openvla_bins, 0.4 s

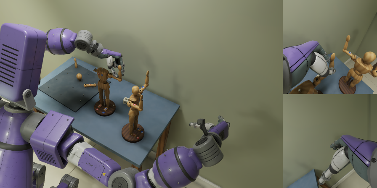R 244 105 948, -25 -17 95, 96 -15 23, 96, tips 15 -12 123, 21 106 124, 4 106 125, -13 107 122. L -102 -95 1191, 30 92 27, -80 39 -46, 7, tips 16 -30 124, 16 -59 126, 6 -45 63, -11 -43 56. Base. Camera 1094, 6 -70 -71

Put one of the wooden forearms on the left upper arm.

128 128 128 128 128 128 255 128 128 128 128 128 128 128 128 128 128 128 128 128 128 128 128 128 128 50 127 135 128 127 120 128 128 129 131 128 129 132 128 128 128
